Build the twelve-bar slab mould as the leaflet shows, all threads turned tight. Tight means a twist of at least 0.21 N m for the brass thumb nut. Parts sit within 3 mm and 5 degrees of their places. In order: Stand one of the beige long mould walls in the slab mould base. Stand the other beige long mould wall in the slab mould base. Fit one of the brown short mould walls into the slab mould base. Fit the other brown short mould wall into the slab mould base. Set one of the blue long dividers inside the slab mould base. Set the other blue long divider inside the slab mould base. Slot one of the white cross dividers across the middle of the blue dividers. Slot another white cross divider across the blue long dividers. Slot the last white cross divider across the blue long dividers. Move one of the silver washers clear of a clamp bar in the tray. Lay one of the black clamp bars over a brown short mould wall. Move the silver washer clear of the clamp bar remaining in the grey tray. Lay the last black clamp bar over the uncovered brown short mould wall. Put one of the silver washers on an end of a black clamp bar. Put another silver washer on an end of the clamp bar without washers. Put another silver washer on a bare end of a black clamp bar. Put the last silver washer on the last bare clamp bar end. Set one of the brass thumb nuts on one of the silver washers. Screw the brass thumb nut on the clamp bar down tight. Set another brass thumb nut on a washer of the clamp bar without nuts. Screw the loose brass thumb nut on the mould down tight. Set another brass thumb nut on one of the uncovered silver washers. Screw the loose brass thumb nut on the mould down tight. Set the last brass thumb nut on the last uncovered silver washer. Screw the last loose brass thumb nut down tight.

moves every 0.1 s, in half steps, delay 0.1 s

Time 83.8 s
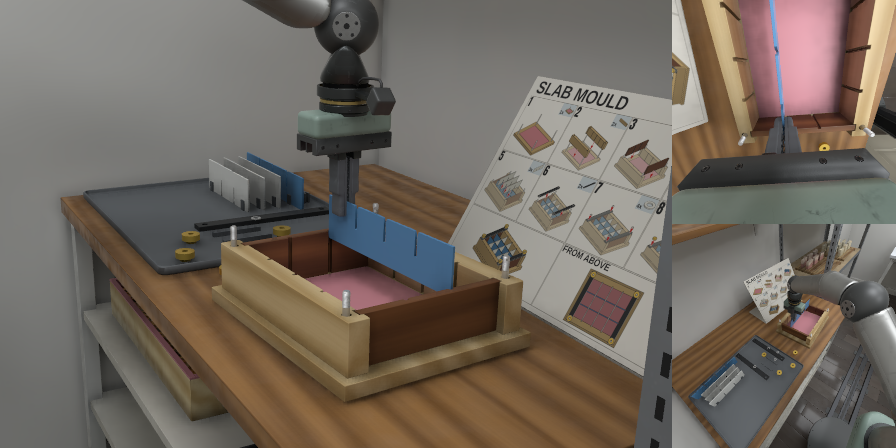C517 R503574507500600500416500446002e419481507

R500548500
R500542500
R500528500
R500518500
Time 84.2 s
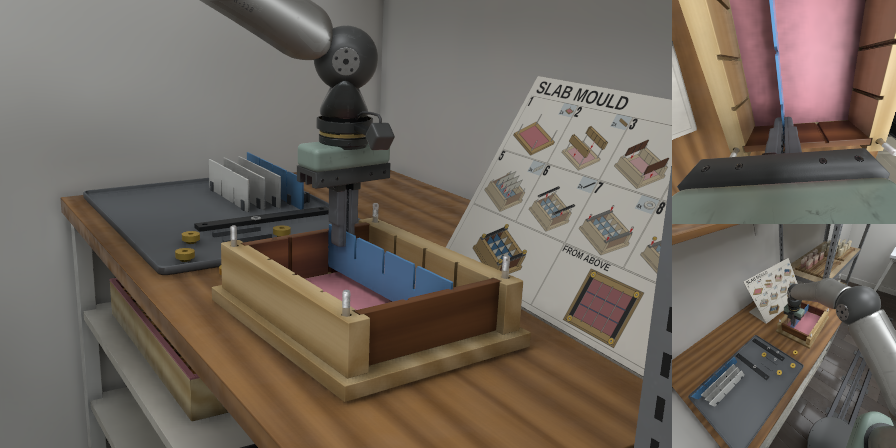C517 R503583507500600500416500446002e421485507

R500508500
hold
hold
R500500500500500500513
hold
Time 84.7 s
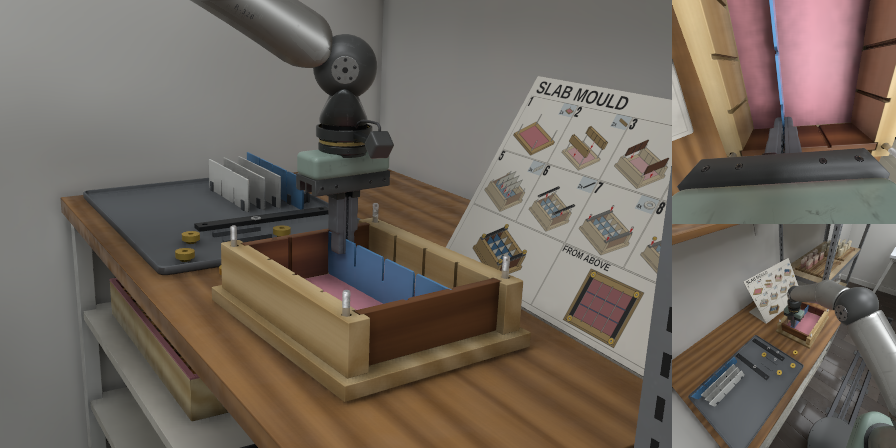C517 R503584507501600500416500446002e422485507

hold
hold
R500496500
R500482500
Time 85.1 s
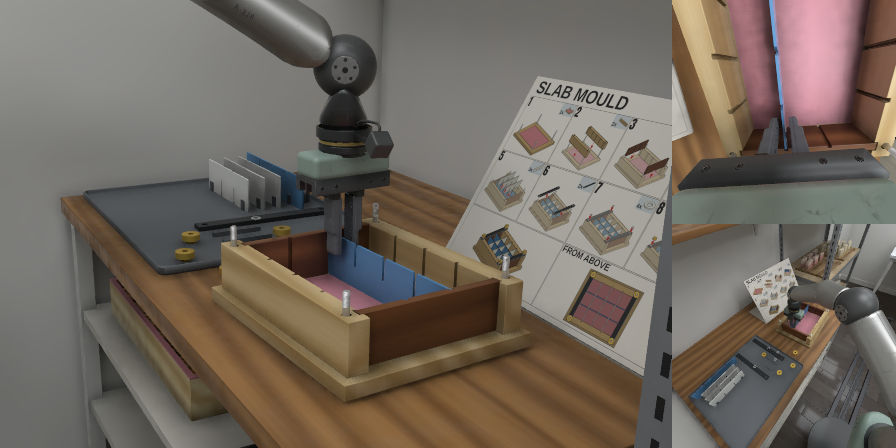C517 R503584507500600500416500446015e422485507

R499464504
R496442516
R492428531500502500503
R486436559
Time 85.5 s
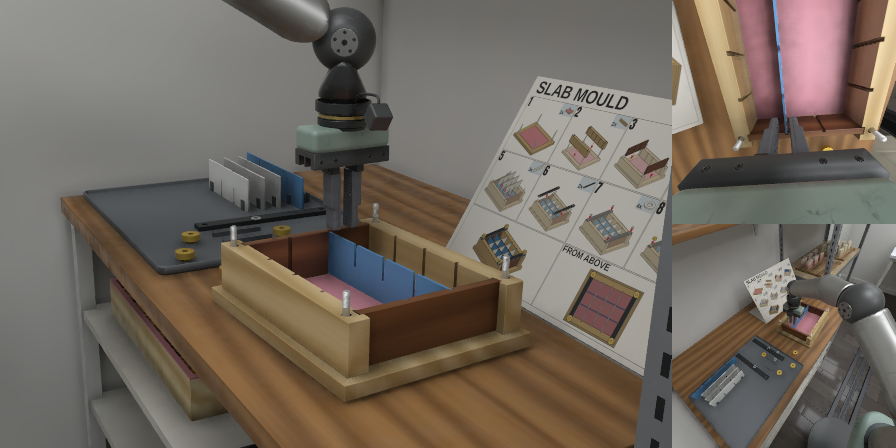C517 R502572511501600500416501446018e418479509

R481456583
R479476599
R475490604499502502500
R475496606
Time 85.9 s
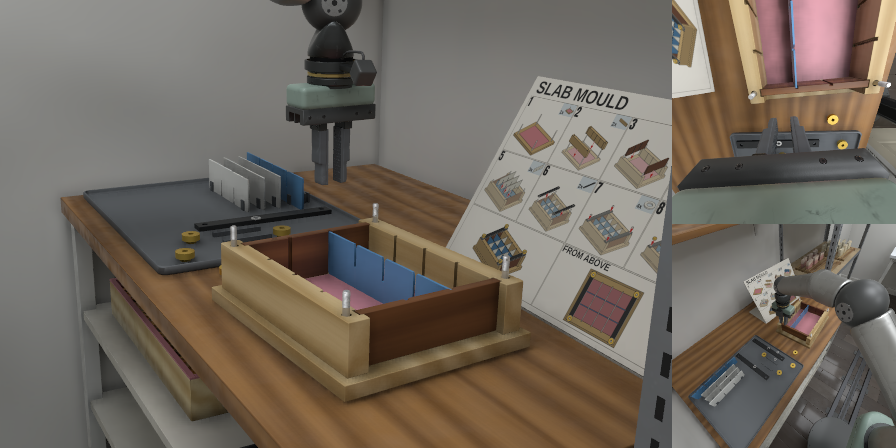C517 R497565531500600500415500447018e414474520

R477500607500502500500e488496543
R477500605
R475500604500502500500
R475502606
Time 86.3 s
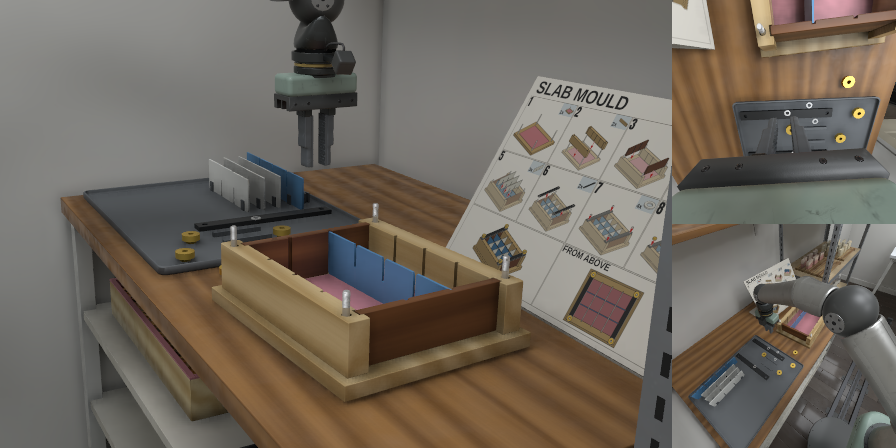C517 R493565552500600500415500448018e412473527

R477500605
R477500605500502500500
R477500607
R475500606502502501500
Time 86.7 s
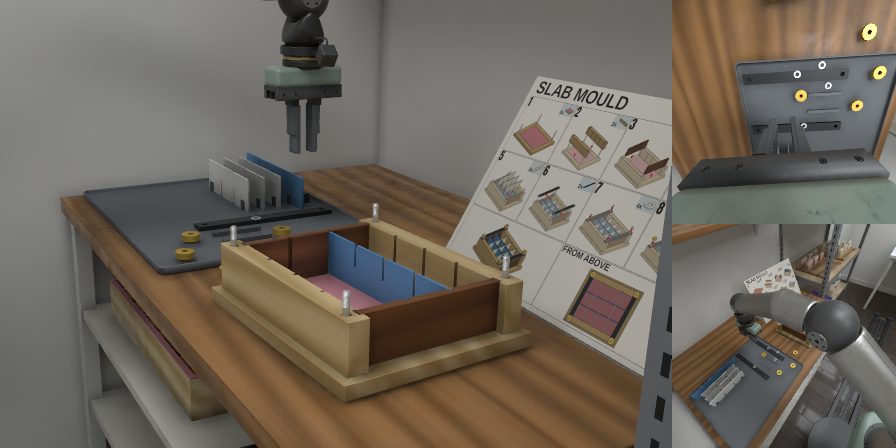C517 R487565576500600499414500449018e409476539

R475500604
R475502604500502500500
R477502605
R478508603
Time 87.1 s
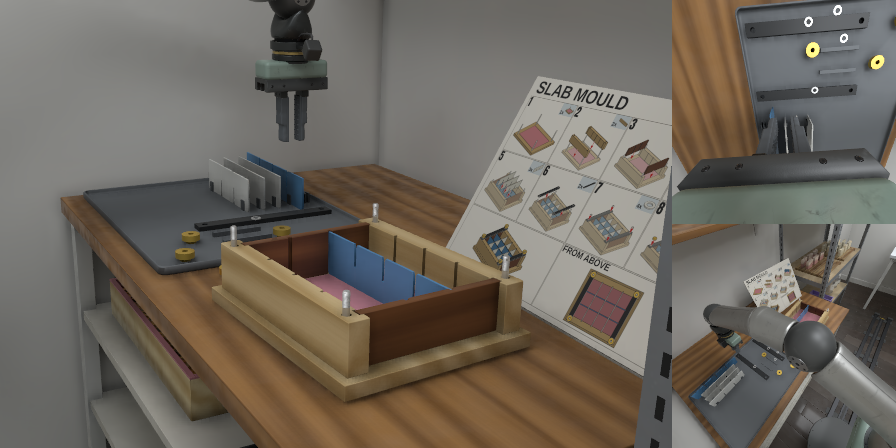C517 R481565602500600500413500450018e407485554

R478516598
R481526585502502501500
R486534565
R491540541
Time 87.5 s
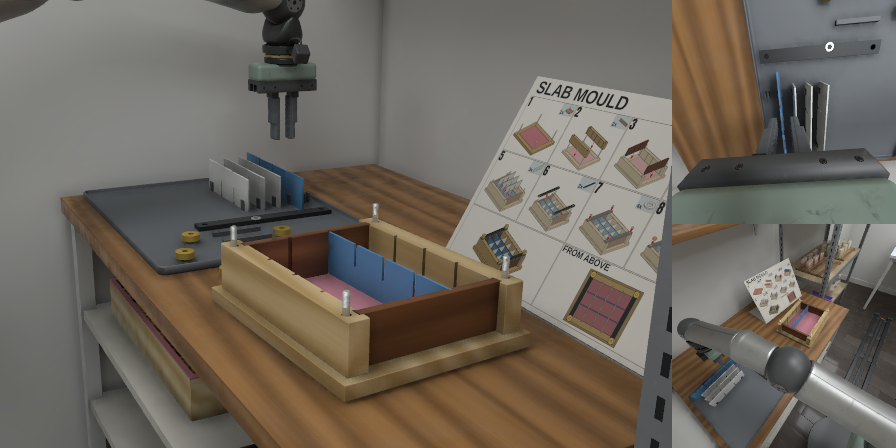C517 R477570619500600500413500451018e407496562

R494540526
R498530510
R501518503
R500508500
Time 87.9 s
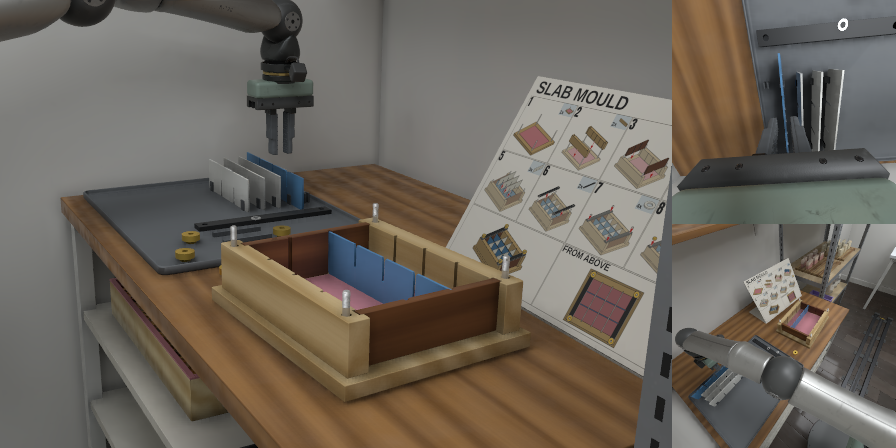C517 R475577624500600500413500451018e407506566

hold
hold
R500500500
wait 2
R500514500
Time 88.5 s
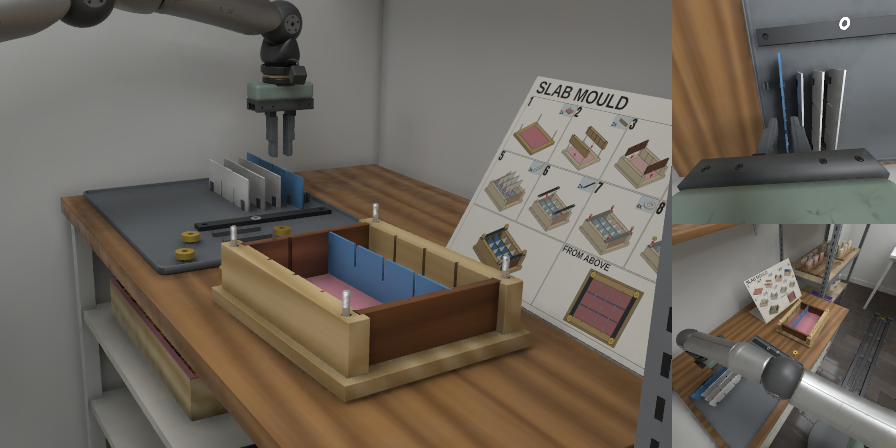C517 R475578624500600500413500451018e407506566

R500528500
R500538500
R500536500
R500530500
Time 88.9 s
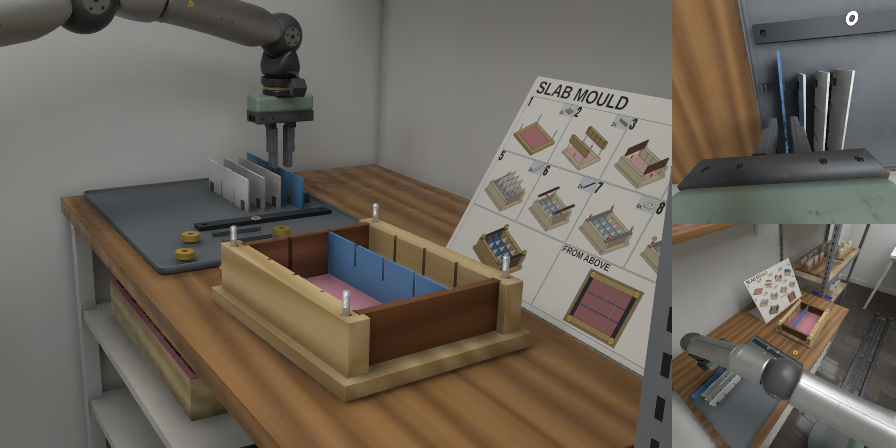C517 R475584624500600500413500451018e407508567

R500522500
hold
R500502500
R500500500500500500482
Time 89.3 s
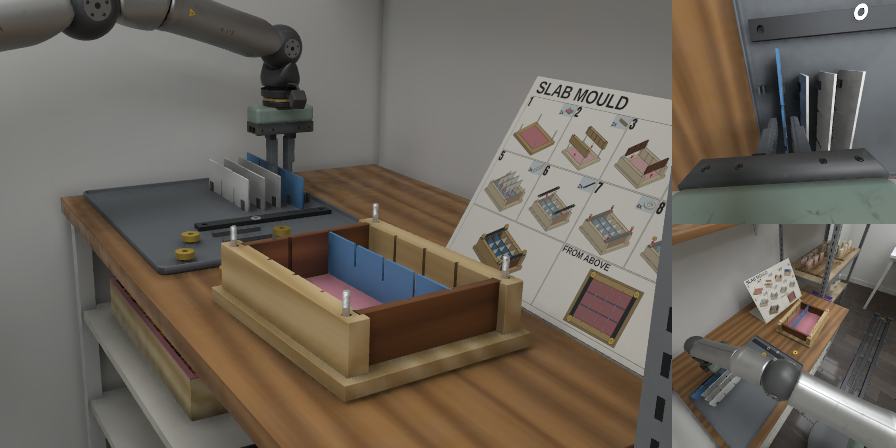C517 R475588624500600500413500451018e408511567

hold
hold
hold
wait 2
R500482500
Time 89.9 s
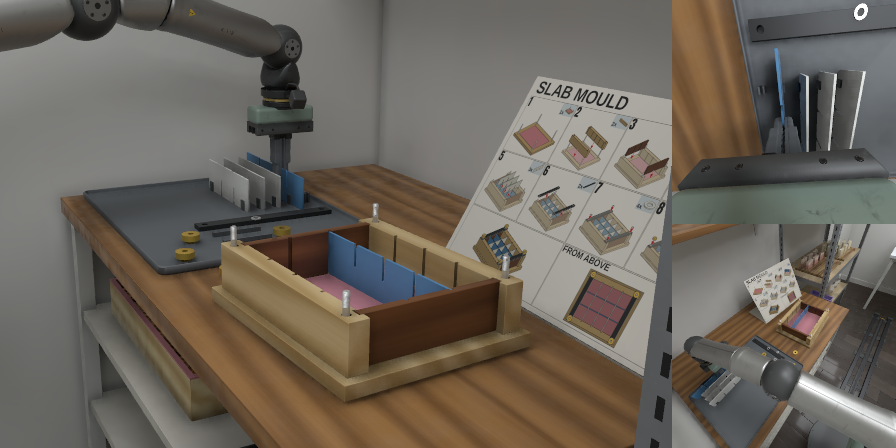C517 R475588624500600500413500451002e408511567

R500462500
R500434500
R501416498
R502406490
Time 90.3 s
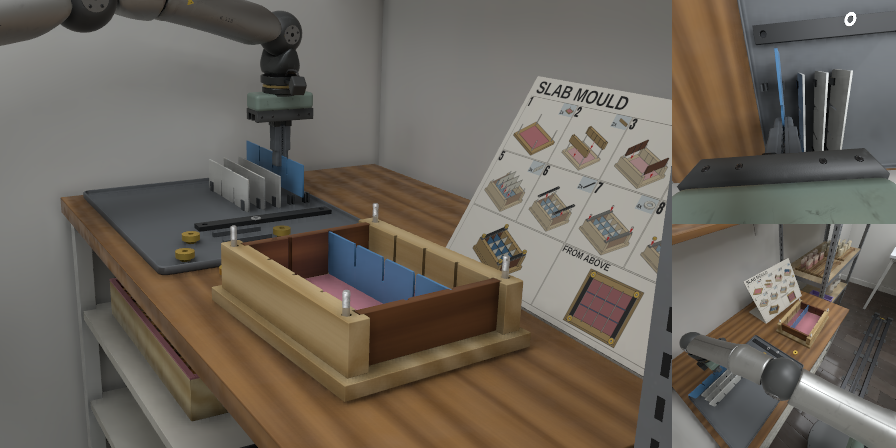C517 R475577624500600501413500451002e407505566

R504410474
R509424448
R516442425
R518464406
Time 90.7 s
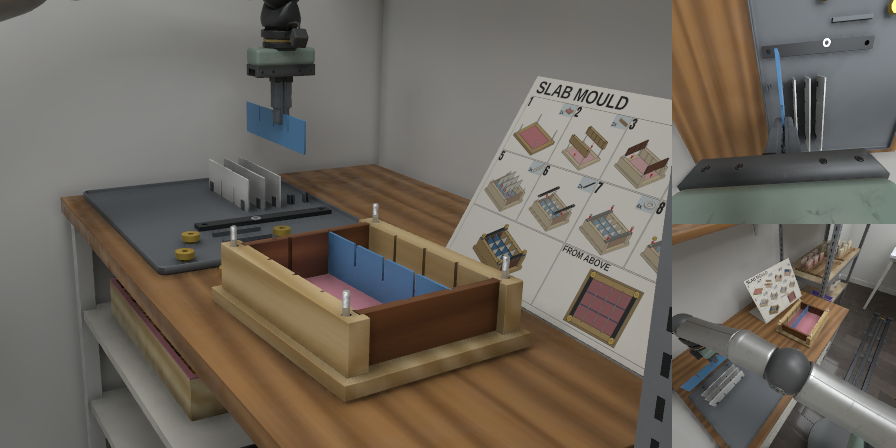C517 R477559616500600500413500451002e405490559

R520482396498498499500
R521492395e502444439
R521498395500498500500
R521500395
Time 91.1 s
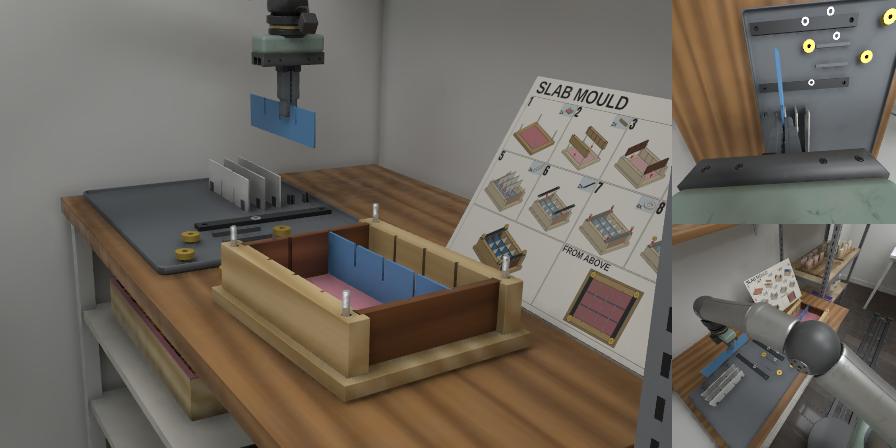C517 R482555593500600500413500450002e406476546

R521498395
R521500395
R521500395500498500500
R521500395
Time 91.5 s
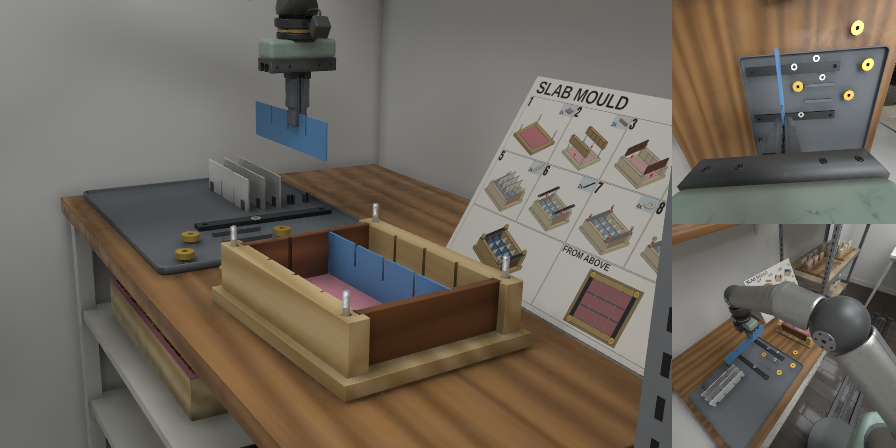C517 R487555569500600500414500450002e406470535

R521500395
R521500395
R521498395500498500500
R521498395
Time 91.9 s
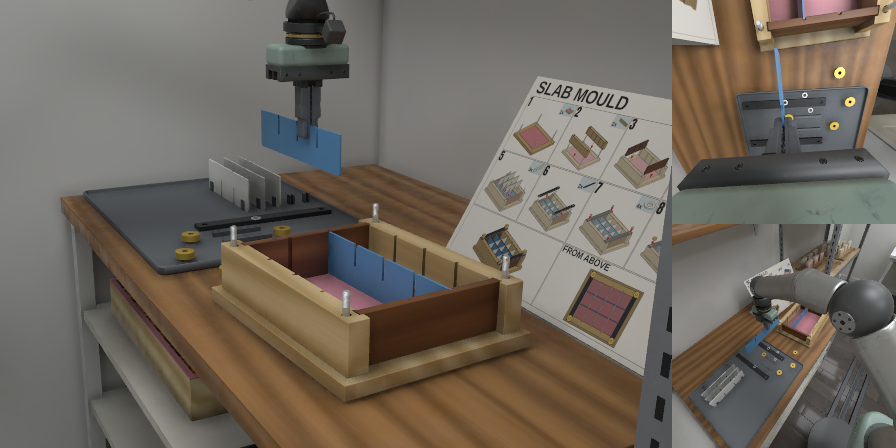C517 R491555546500600500414500449002e408468524

R521500395
R521500395
R521500395500498500500
R522500393
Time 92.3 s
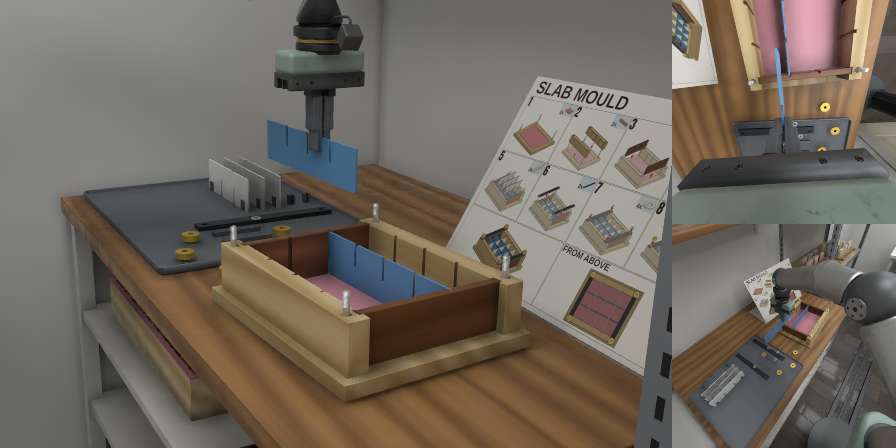C517 R496555522500600501415501448002e411468513

R521500395
R521500395500498500500
R521500395
R520506396
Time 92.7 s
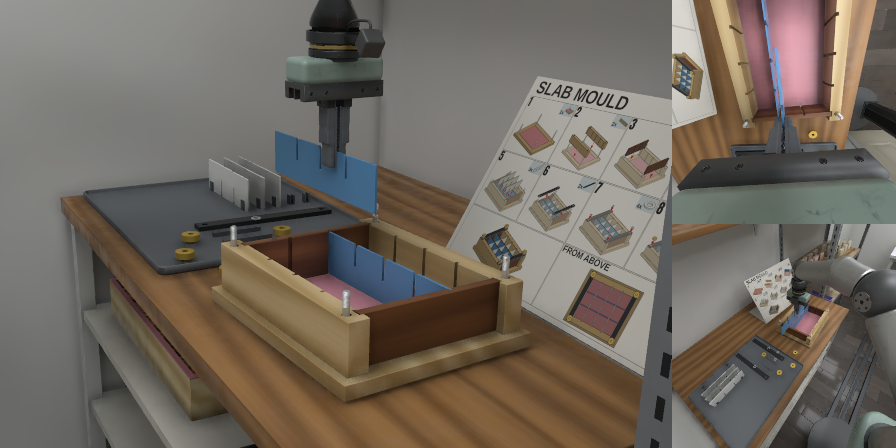C517 R501555498500600501415501447002e414473502

R521510401498498499500
R517518415
R513528432
R507536458
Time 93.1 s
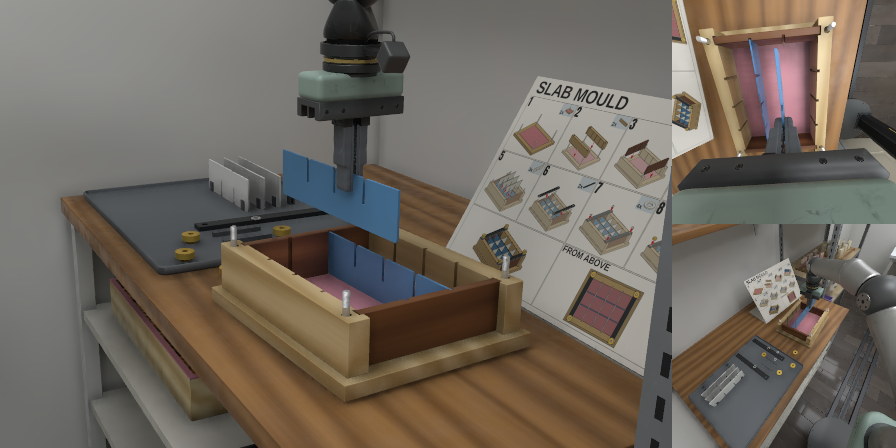C517 R505557480500600500416500446002e418479495

R505540482
R501530498
R500520500
hold
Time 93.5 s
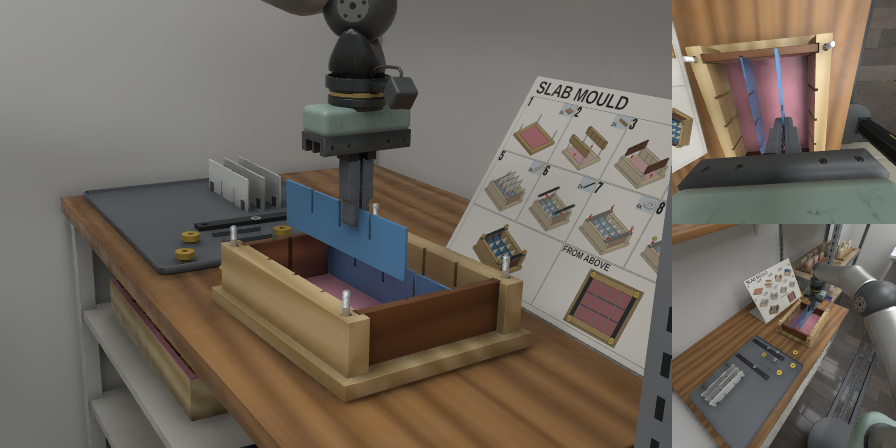C517 R506565474500600500416500446002e420484492

hold
hold
hold
R499500502
hold
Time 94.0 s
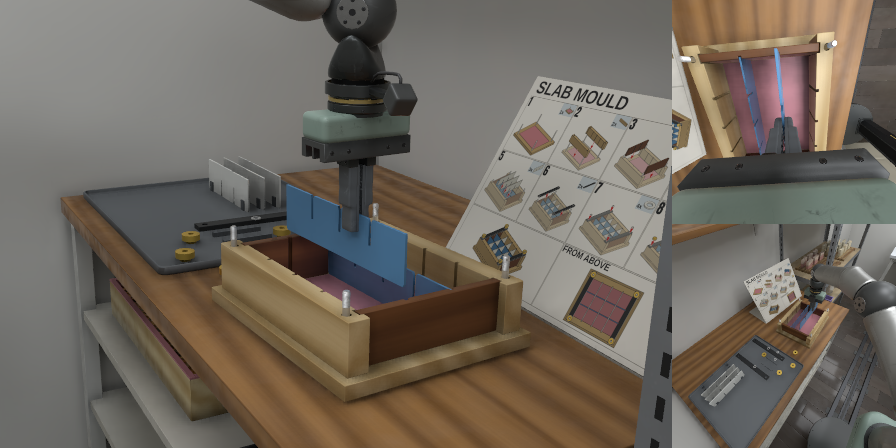C517 R506566474500600500416500446002e420484492

hold
hold
R503508499
R505514498502500501500
R505516498
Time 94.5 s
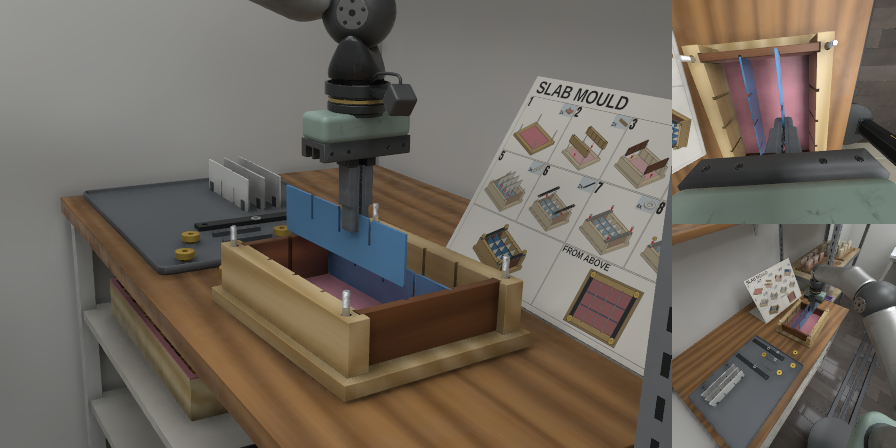C517 R506567474500600500416500446002e421486492

R502514501
R499516502
R500522500e503508493
R500536500
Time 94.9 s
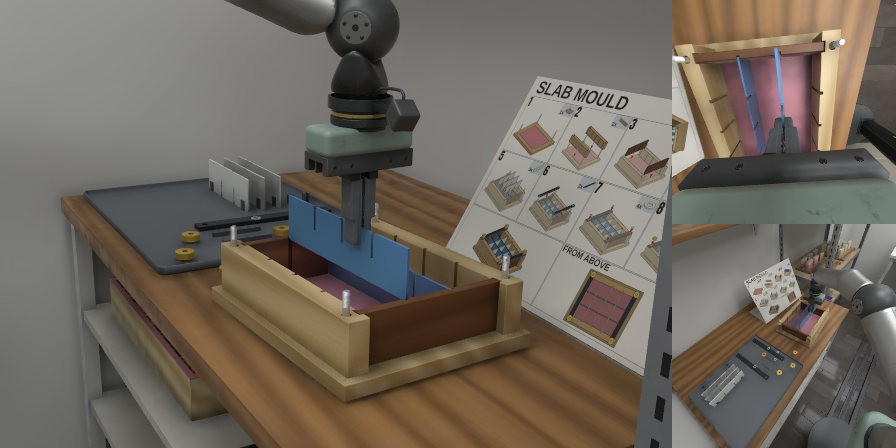C517 R507570474500600501416501446002e421487491

R500546500
R500548500
R501542498
R500528500
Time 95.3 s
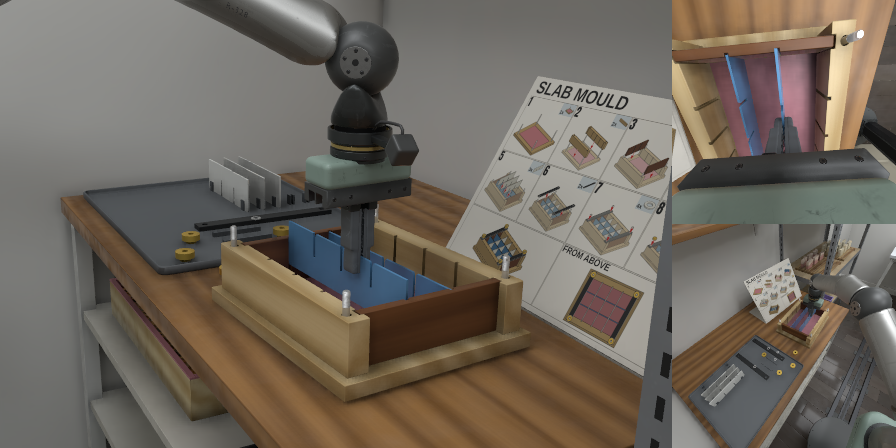C517 R507580474500600501416500446002e423491490

R500518500
R500508500
hold
hold
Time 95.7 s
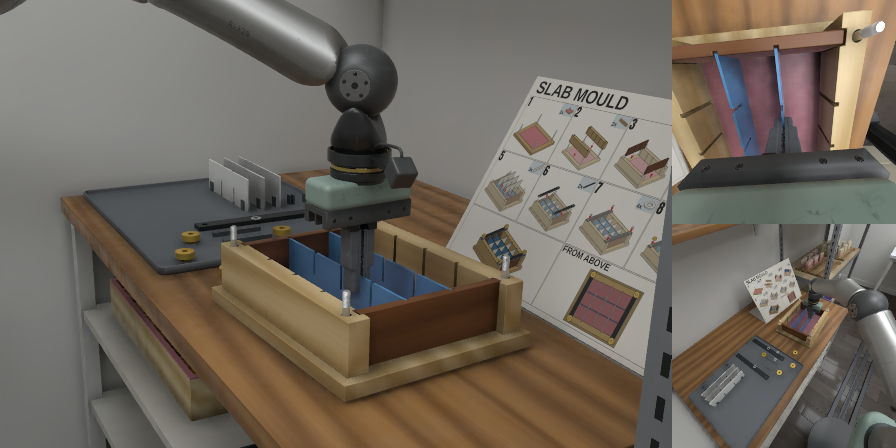C517 R507584474500600501416501446002e424493490

R500500500500500500513
hold
hold
hold
R500492500
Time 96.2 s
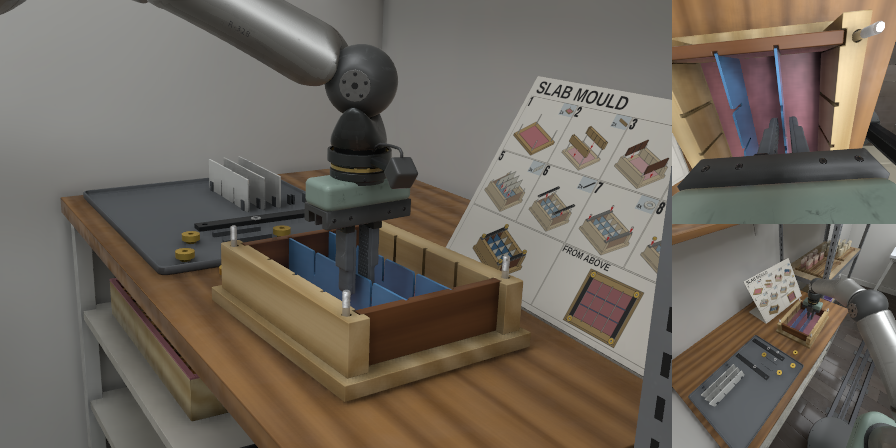C517 R507584474500600501416501446015e424493490

R500478500
R496460511500494500500
R488448532500482500500
R479450556500466500503
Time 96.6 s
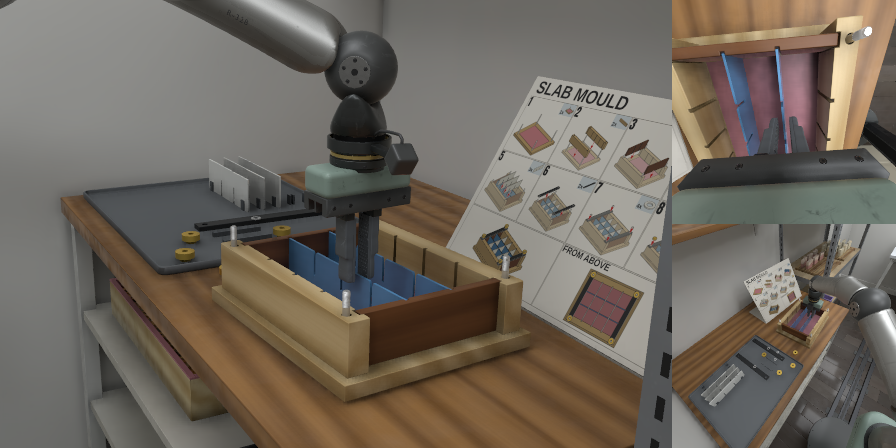C517 R506578476500600501418501443015e422487492

R469468580500452500500
R466484594500444500500
R466494596500442500500
R466498596500442500500
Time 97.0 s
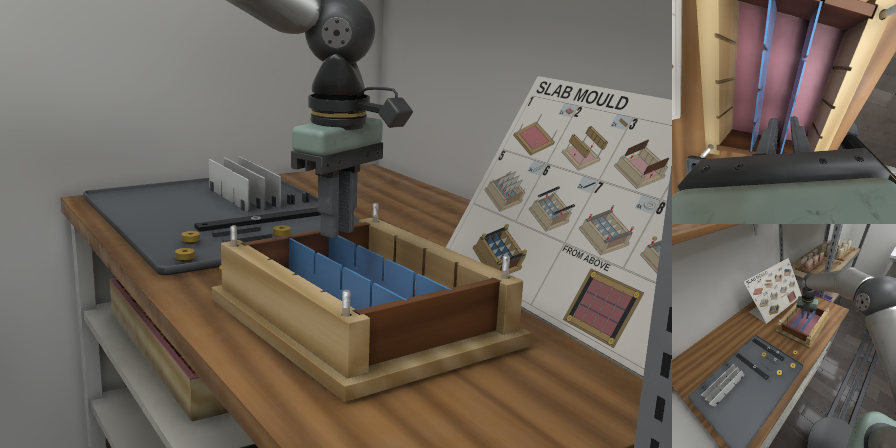C517 R499572494500600501445501417018e416475499

R465500598500440500500
R465500598500440500500
R463500597500442500500e484478524
R463500597500442500500e487482523
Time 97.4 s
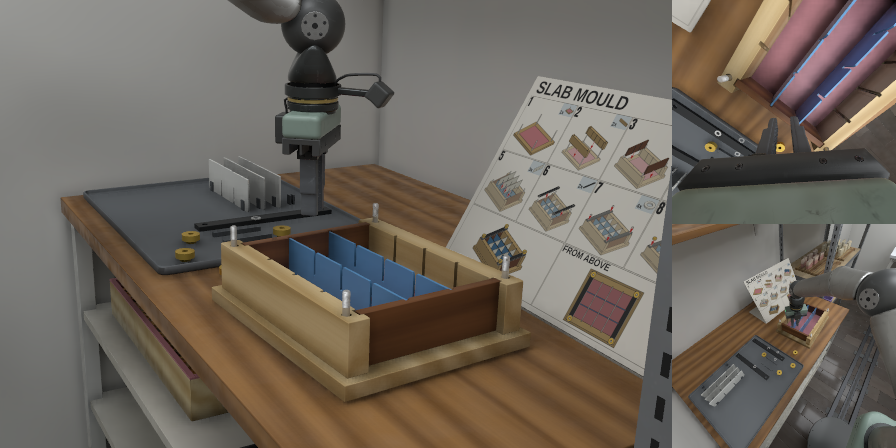C517 R492572513500600501482501402018e413470504

R466498596500442500500e488486525
R465500598500442500500e491490529
R465500598500442500500e493494529
R464500595500442500500e496496528
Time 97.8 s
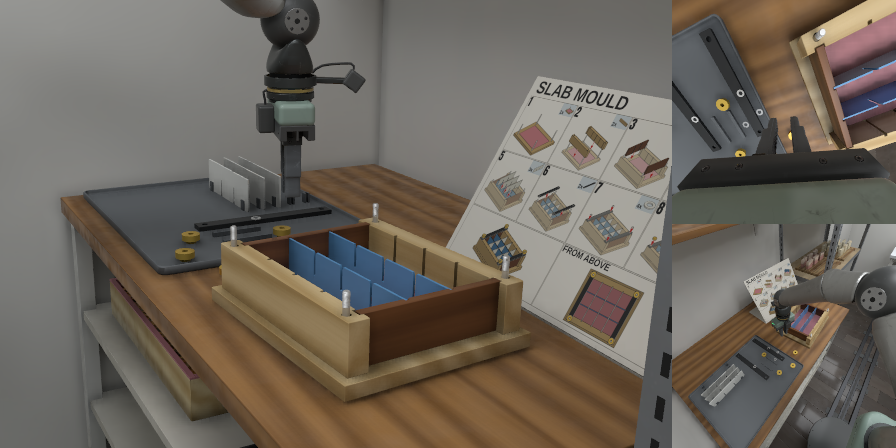C517 R484572535500600500527500404018e410467510

R464500595500442500500
R465500598500442500500
R465500598500442500500
R465500598500440500500
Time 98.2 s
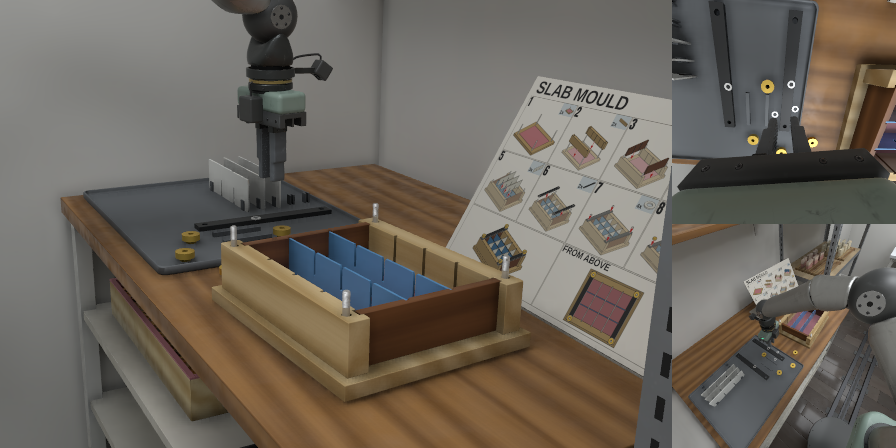C517 R475572559500600500571500430018e408467519

R465500598500440500500
R466500596500442500500
R463500597500442500500
R463500597500442500500
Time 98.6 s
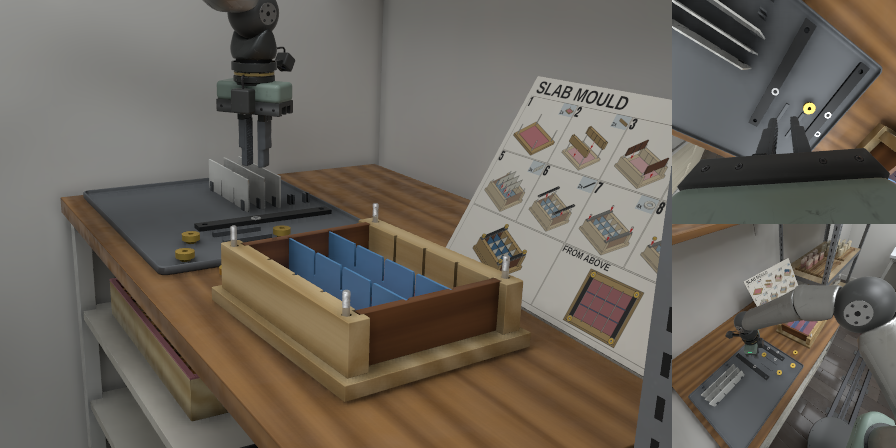C517 R467571581500600500595500469018e409470528

R465502598500442500500
R466502594500444500500
R467502592500444500500
R469506587500448500500e508536541
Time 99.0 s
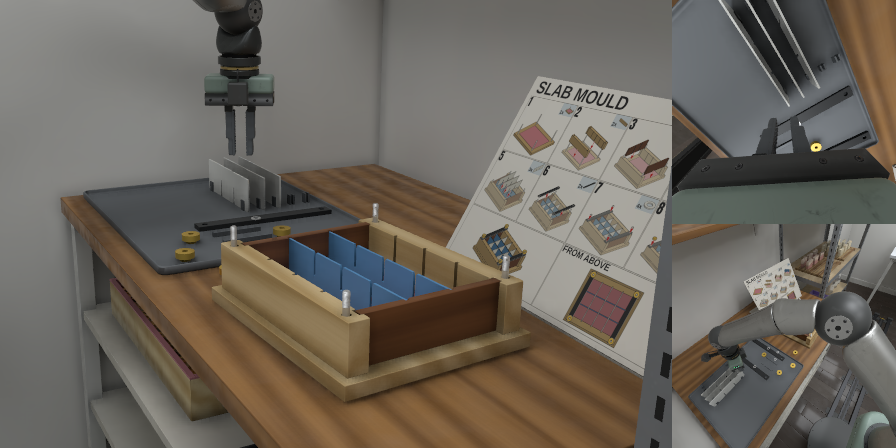C517 R459572602500600500599500513018e409475538

R472512573500456500500
R479516556500466500500
R484520543502474501500
R491522529502484501500
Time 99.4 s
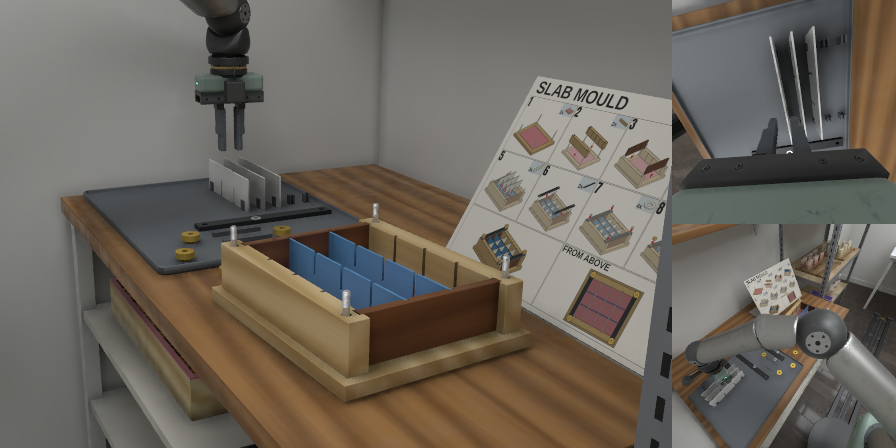C517 R453575617500600500590500544018e410483546

R495518513500494500500
R498510506500498500500
hold
hold
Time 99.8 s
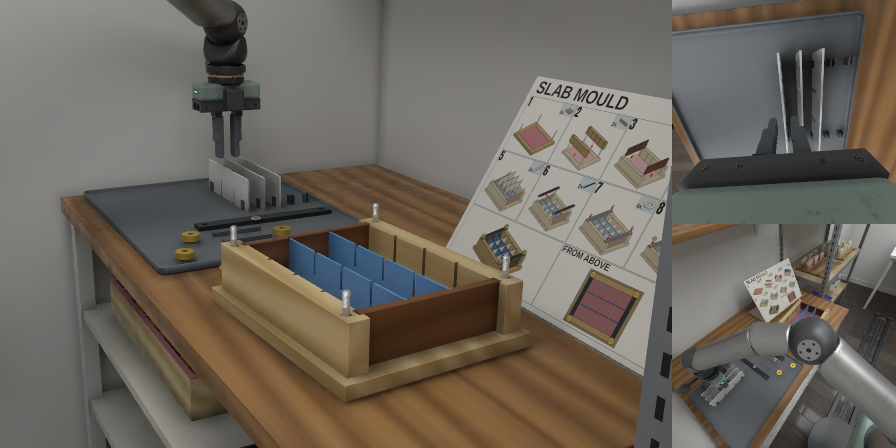C517 R452578620500600500587500549018e411485547

hold
hold
R501514498
R501528498
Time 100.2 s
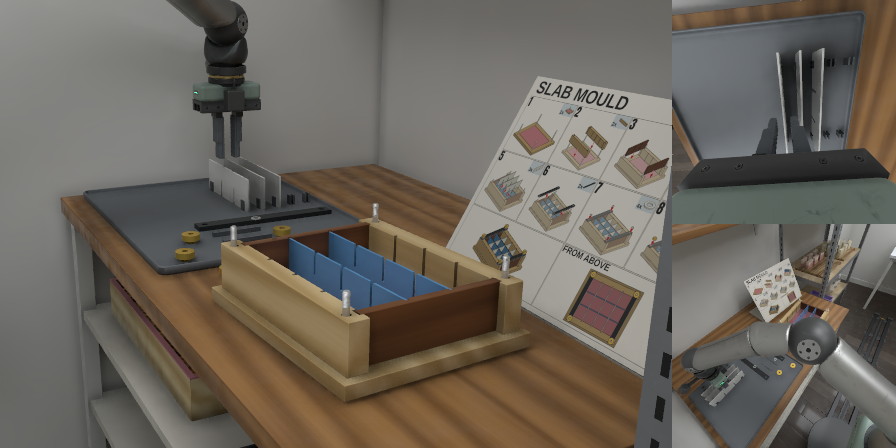C517 R452579620500600500588500548018e411485547

R501536498
R500536500
R500530500
R502520501
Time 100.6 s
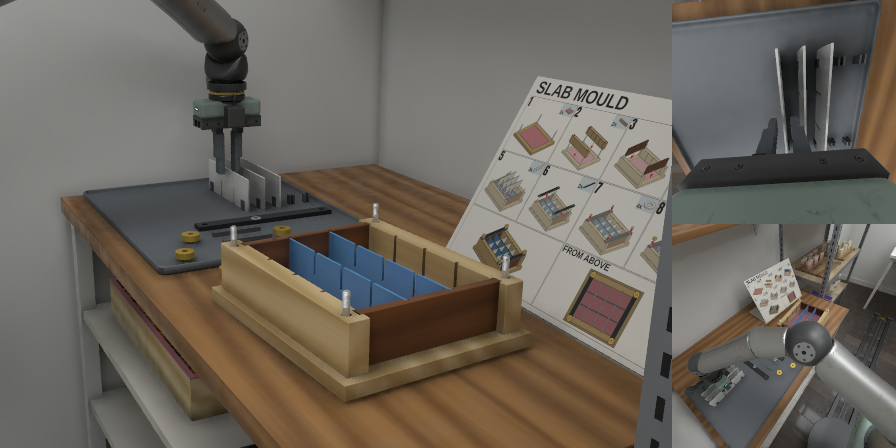C517 R452587620499600500587501548018e412489549

R502510501
hold
hold
R498500499500500500482
hold
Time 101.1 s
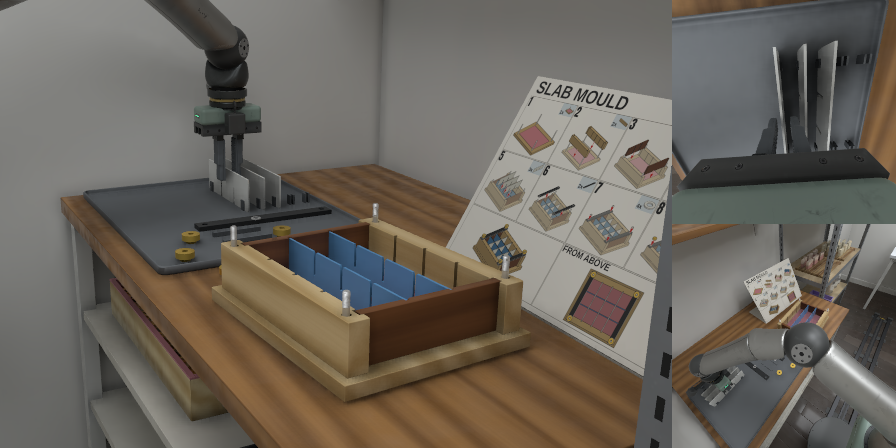C517 R452588620500600500588500548018e412489549

hold
hold
hold
hold
R500484500
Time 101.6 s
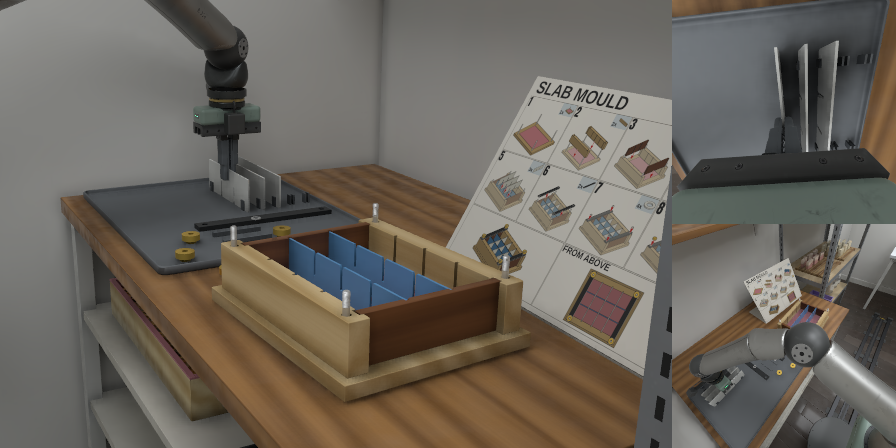C517 R452588620500600500588500548002e412489549

R502464501
R500438500
R501418498
R504410491500502500500
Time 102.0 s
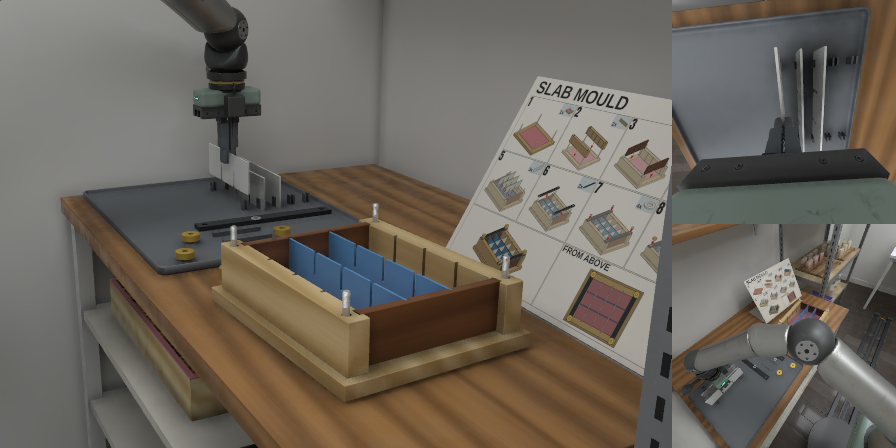C517 R452575620500600500588500548002e410483547

R507414481500506500500
R516426459500514500500
R526440437500520500500
R533460418500526500500e498466444
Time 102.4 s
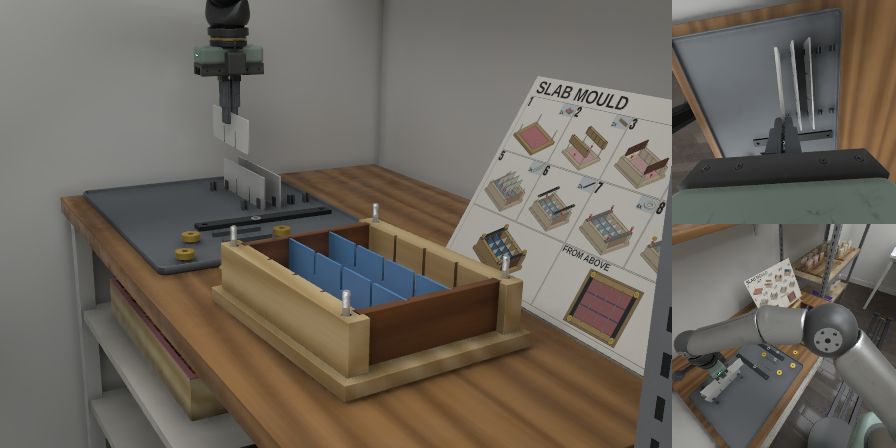C517 R456558611500600500592500540002e407473539

R537478409500528500500e501472441
R538490405500530500500e500474444
R539496404499532502500
R539500404499530502500
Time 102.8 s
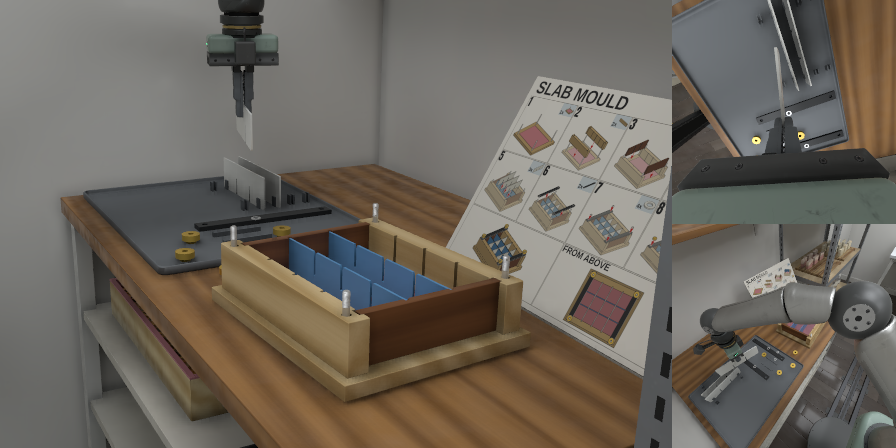C517 R464555590500600500599500517002e407467526

R541500404498530499500
R539500404498530499500
R538500405500530500500
R539502404500530500500
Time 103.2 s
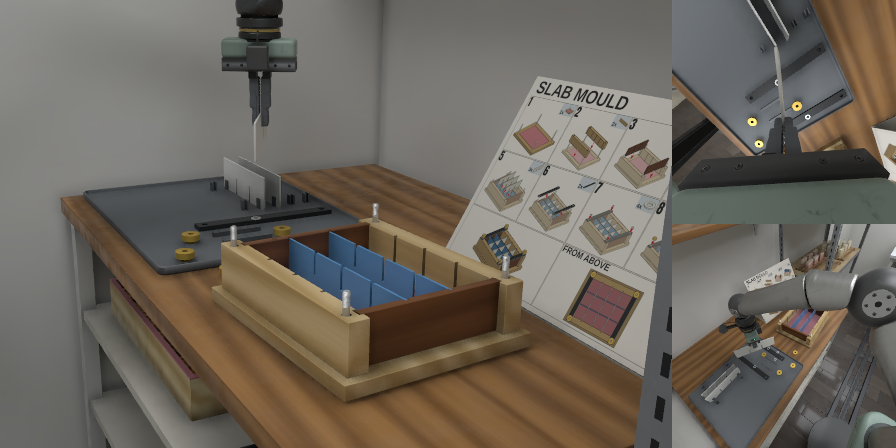C517 R473555569500600500600500494002e407464517

R541500404500530500500
R538498405500530500500
R538500405500530500500
R538500405500532500500e507508458
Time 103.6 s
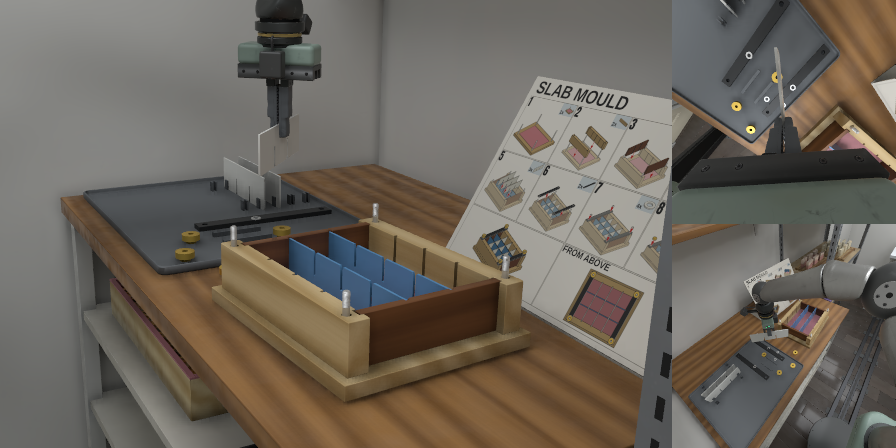C517 R481555550500600500596500473002e407464510

R539500404498532499500
R541500402498530499500
R538500405500530500500
R538500405500530500500
